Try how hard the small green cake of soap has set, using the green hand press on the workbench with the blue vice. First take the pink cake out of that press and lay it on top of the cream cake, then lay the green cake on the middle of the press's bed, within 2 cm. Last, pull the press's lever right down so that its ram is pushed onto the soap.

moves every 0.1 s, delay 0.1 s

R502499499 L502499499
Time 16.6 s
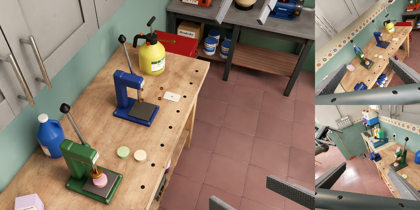C546 R555606431454551427437540567128e660611495 L536617312449550570586529542128e575650213

R499501499
R495505498500501501500
R487511499500503502500
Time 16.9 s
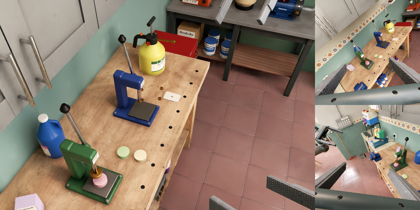C546 R554607431454551427437540567128e659611495 L536617312449550570586529542128e575650213

R478518500499506504488
R467526502498509507500
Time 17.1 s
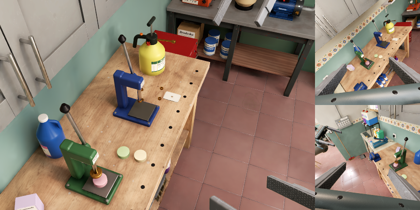C546 R552609431452550428438539568128e659611495 L536617312449550570586529542128e575650213

R457532505496511509478
R451537507496513511500
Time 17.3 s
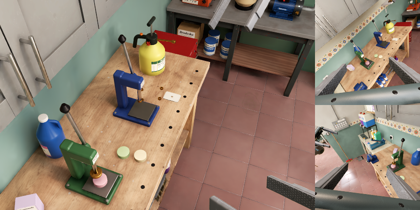C546 R546614431447547429440538570103e659613495 L536617312449550570586529542128e575650213

R447540507496514512485
R447542506497515513500
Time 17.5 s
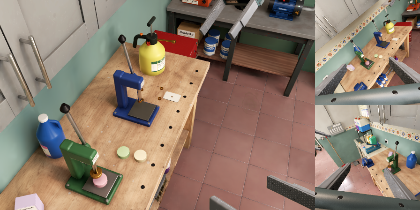C546 R539618432441543431442537573101e658615495 L536617312449550570586529542128e575650213

R448544505498515512500
R449546502500515511500
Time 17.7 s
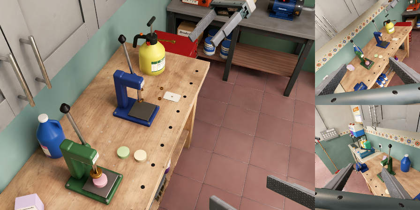C546 R527628433431535437446534577086e655617496 L536617313449550570586529542128e575650213

R450547500502514509500e461479511
R459541498502512507500e458467510
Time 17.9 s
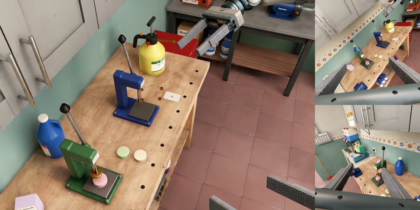C546 R518636434424531443451531582086e649615498 L536617312449550570586529542128e575650213

R472530496502508504500e460460507
R483520496501505502500
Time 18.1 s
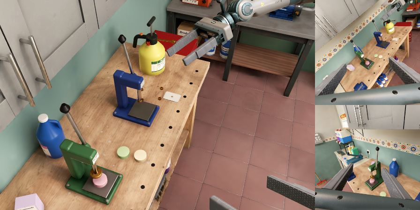C546 R512641434420529447455528584086e645613499 L536617312449550570586529542128e575650213

R488515496501504501500
R489514497501504501500e462458499
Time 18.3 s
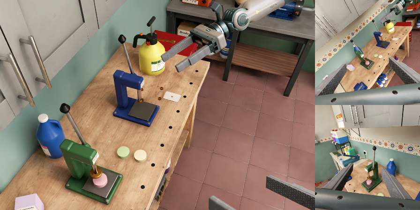C546 R508646433418528451457527586086e637602500 L536617312449550570586529542128e575650213

R488515496502504501500
R486516496502504501500
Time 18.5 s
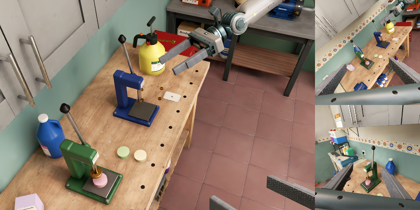C546 R506648432416528452459526587086e631595500 L537617312449550570586529542128e575650213

R480524493502505501500e453495500
R472535489503508501500e440508501
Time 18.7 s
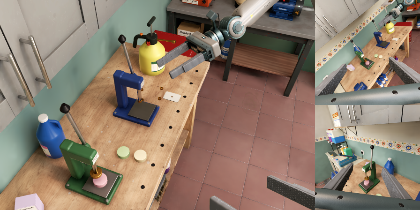C546 R503651432415528455461525589086e624593500 L536617312449550570586529542128e575650213

R467545483505511500500e428521500
R466551479507513499500
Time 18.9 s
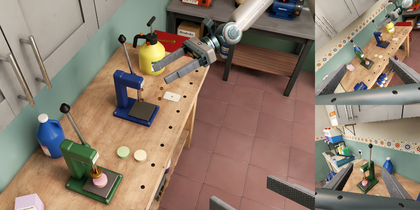C546 R500655430414528457463524590086e619594500 L537617312449550570586529542128e575650213

R468554475508513497500
R471555471508514495500
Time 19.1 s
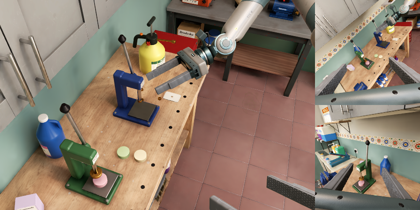C546 R492666426411530467472520594086e600603499 L536617312449550570586529542128e575650213

R473554469507514494500
R474554467507513492500
